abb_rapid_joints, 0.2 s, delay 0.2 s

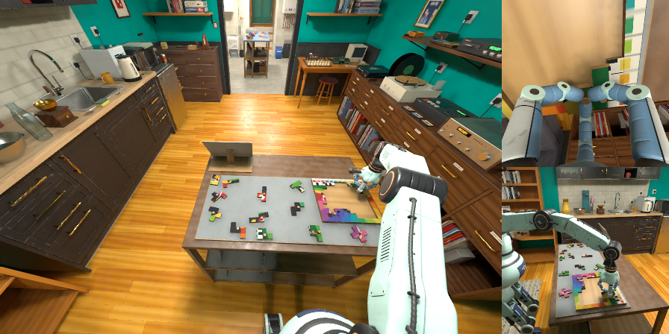R joints 29 70 40 3 66 10, 595 -342 855, -1 1 -100, 76 -65 -1, 7, tips 0 -11 132, 11 6 132, -9 5 132. Torso joints 309. Base. Camera 50 212 1563, 70 2 -72, 3 -100 0
MoveAbsJ [29.3,70.2,40.4,2.8,65.5,10.3], vmax, fine, tool0;
g_MoveTo 6.5;
Set_thumb [0.0,-11.1,131.7];
Set_index [10.8,6.0,131.6];
Set_middle [-9.0,5.2,132.1];
Set_torso [309.4];
Set_base [0.0,0.0,0.0];

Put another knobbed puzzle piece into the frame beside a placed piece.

MoveAbsJ [29.2,70.2,41.0,2.7,64.5,10.5], vmax, fine, tool0;
g_MoveTo 0.0;
Set_thumb [0.0,-4.1,127.7];
Set_index [0.8,0.0,124.6];
Set_middle [1.0,-0.8,124.1];
Set_base [0.0,-0.1,0.0];
